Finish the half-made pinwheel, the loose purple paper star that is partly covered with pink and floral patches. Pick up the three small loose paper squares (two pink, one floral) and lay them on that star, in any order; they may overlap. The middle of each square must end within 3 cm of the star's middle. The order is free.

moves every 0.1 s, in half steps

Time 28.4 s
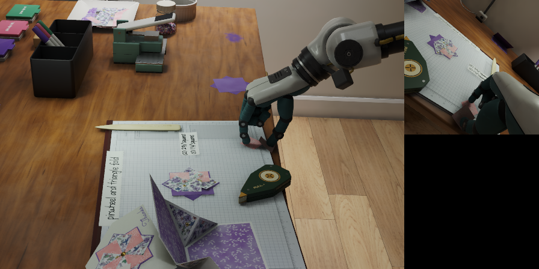C530 R529641497487599499401487493016t515524624i515569625m506543574r490540566l479539559e629566479

hold
R504500499t500505500i500495500
R506500498t500504500
R508500498501502502500t500504500i500495500
R506498498t500504500i500495500
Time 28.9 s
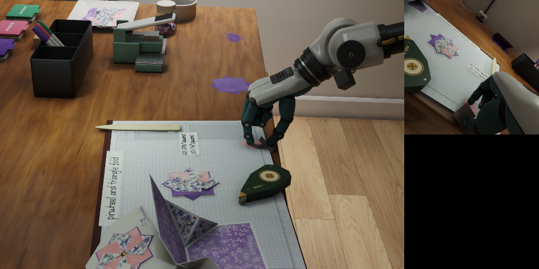C530 R530642497487599499401487493010t515528624i515564626m506543574r490540566l479539559e630565479

R506500498t500504500i500495500
R506500498i501494500
R506498498t501504500i501494500
R506496500i501494500
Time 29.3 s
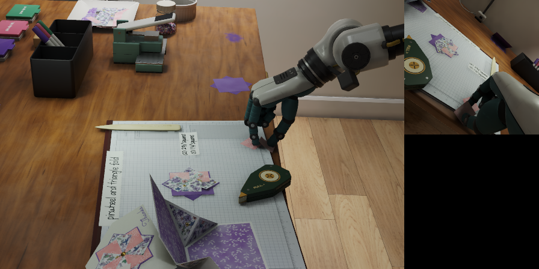C530 R531642497486599499401486494003t515532624i516559626m506543574r490540566l479539559e632565480

R506494500t500504500i501493499
R506492498t500504500i501493499
R501490498t500504500i501494499
R499486498t500504500
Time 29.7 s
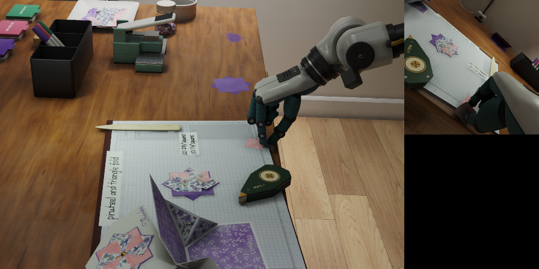C530 R532641498486599499401486494000t515537624i517551626m506543574r490540566l479539559e633564481

R495480497t500505500i501496499
R489474497t500506500i500496499
R480470495t500507500
R474470497t500505499i500497499
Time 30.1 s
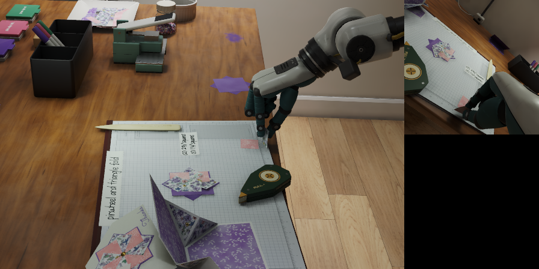C530 R530636497486599499401486494000t515539626i516552626m506543574r490540566l479539559e633563482

R480480497t501509497i502492497m500500499r500500499l500500499
Rt501513495i502486495m500500497r500500497l501500497
Rt501514494i502485494
Rt501514495m500500497r500500497l501501497
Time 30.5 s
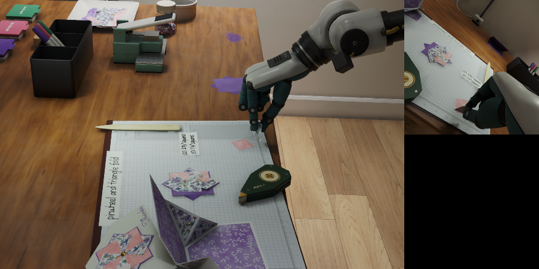C530 R528634497487599499401487494000t515539625i516552626m506543572r490540563l479539557e631563483

R498496494499500498500m500500497r500500497l501500497
R487488483500500492500m500500497l500500498
R472478467501498487500m500500497r500500497l500500498
R456474450503498480500m500500497l500500498
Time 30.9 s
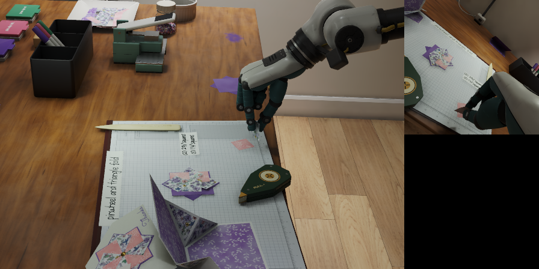C530 R525632494491600499401491493000t515539625i516551626m506543568r491540560l479539554e629564481

R447474438503500474500m500500497r500501497l500501498
R438478429502500470500m500500497l500501498
R434486423501500468500m500500497
R431500420503500466500m500501498r499501498l500501499
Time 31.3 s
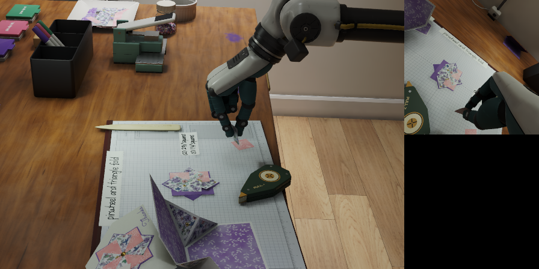C530 R514629481511599500401511493000t515539625i517551626m506543565r491541557l479540552e610574466

R433512421503500466500m500501498
R443524431502500470500m500501499r499501499l500501499
R458534448503498474500r500502499
R477536469503498480500
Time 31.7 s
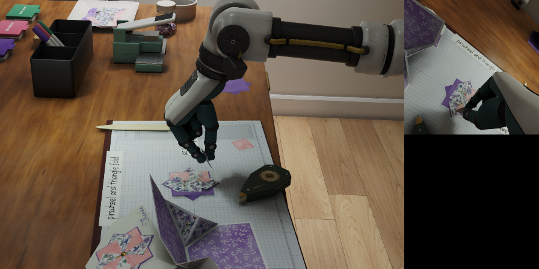C530 R503634467533595502406533493000t515539625i517551625m506545563r490542556l478541551e586573448

R489528484501500489500
R498518494
R501508498
R502500499502500499500
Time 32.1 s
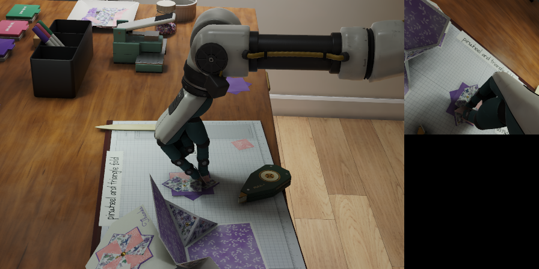C530 R501638465537593502408537493000t515539625i517551625m506545563r490543556l478542551e581571445

R502498499
hold
hold
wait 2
R504496499
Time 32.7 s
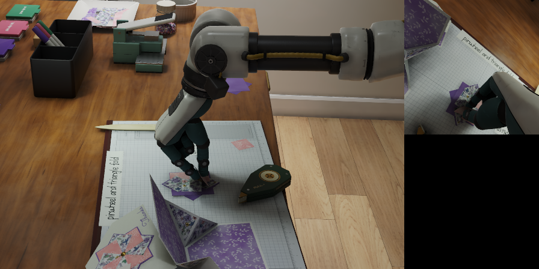C530 R501639465538593502408538493000t515539625i517551625m506545563r490543556l478542551e580571445

hold
R504496499
hold
R502496499
hold
Rt501513496i502489496m500500501r500499501l500500501
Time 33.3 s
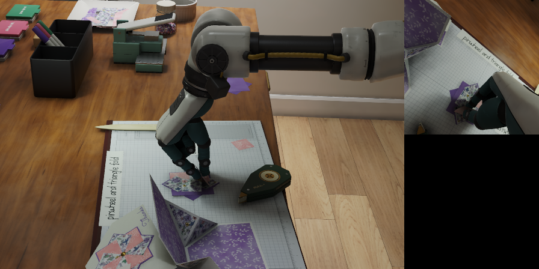C530 R502639465538593502408538493000t515539625i517551625m506545563r490543556l478542551e581571445

R499494498t501502498i500500499m500499505r500498504l501498502
R498494499499500502500t500491499i499512500m500501507r500498507l501498505
R493494498499500504500t500487499i498517500m500499509r500498508l501498507
R491492496500500508500t500486500i498517500m500498505l500499506
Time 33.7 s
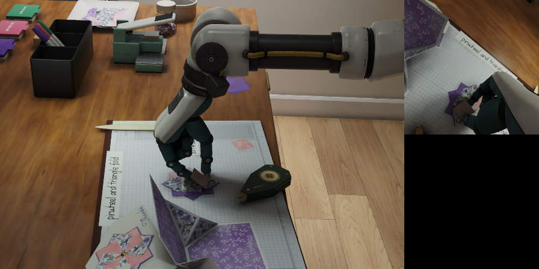C530 R500638465536593502407536493009t515530624i515564625m506544572r490540564l479539557e581571446

R486488496499500513500t500493500i499508500m500499504r500499503
R486484496499500517500r500500502
R487478498498500523500l500500501
R498472507498500523500
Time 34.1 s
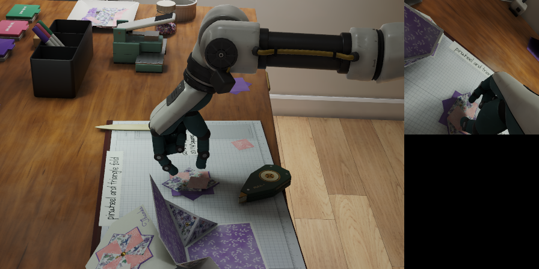C530 R497635465523597501403523493016t515525624i515569625m506543574r490540566l478539559e584573446

R512468521499500519500
R534468544499500519500
R553476568498500521500
R564488585497500526500
